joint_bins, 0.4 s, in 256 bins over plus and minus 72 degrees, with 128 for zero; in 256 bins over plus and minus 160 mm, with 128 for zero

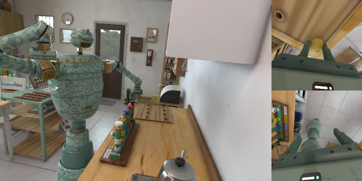R joints 150 75 -102 127 -115 154 -157, 251 -330 442, 0 0 -100, -50 -87 0, 110. L joints 92 127 -121 96 105 -68 -47, 68 654 50, 0 0 -100, -58 -81 0, 41. Torso joints 444. Base. Camera 1135 -684 619, -61 75 -26, 76 64 8

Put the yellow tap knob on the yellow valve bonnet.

128 128 128 128 128 128 129 255 117 125 145 146 130 118 151 71 128 128 128 128
